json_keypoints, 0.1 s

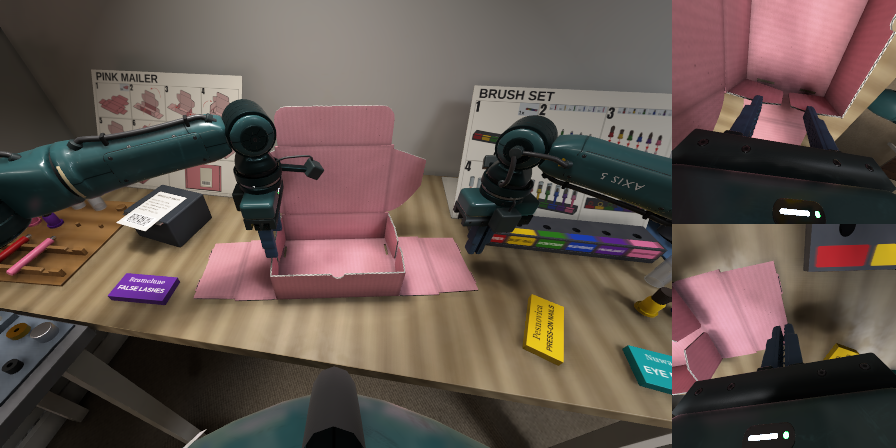R 465 -267 842, 0 0 -100, 4 -100 0, 4. L 470 113 863, 1 0 -100, -100 -3 -1, 58. Base. Head 0 42. Camera 111 -1 1219, 74 0 -67, -1 -100 0
{"right": {"points": [465.4, -266.6, 962.4, 464.6, -254.6, 842.4, 465.6, -278.7, 842.4]}, "left": {"points": [468.4, 113.6, 982.9, 431.1, 111.7, 862.3, 509.2, 114.4, 863.5]}, "base": [0.0, 0.0, 0.000], "head": [-0.006, 0.733]}

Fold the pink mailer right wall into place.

{"right": {"points": [476.9, -289.1, 928.4, 476.6, -279.6, 808.4, 477.3, -299.7, 808.5]}, "left": {"points": [468.7, 113.8, 965.8, 428.7, 112.5, 845.9, 508.5, 115.3, 845.8]}}
